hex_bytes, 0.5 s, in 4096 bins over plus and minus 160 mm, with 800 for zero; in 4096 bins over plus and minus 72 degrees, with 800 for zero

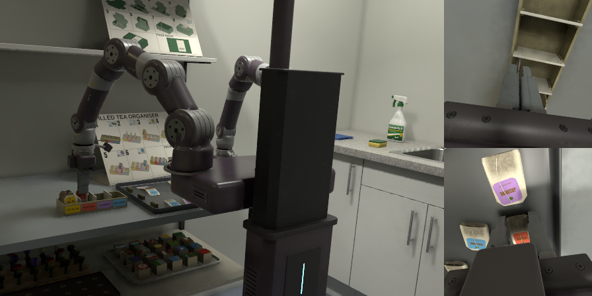R 25 457 1656, -1 100 1, 82 0 57, 30. L -434 410 1358, -4 100 6, 58 7 -81, 7. Base. Camera 475, 1 18 98, 100 -5 0

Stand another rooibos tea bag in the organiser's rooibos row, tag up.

8784A44CB947789A76B518E67E25747FF8B665CBDF800800800
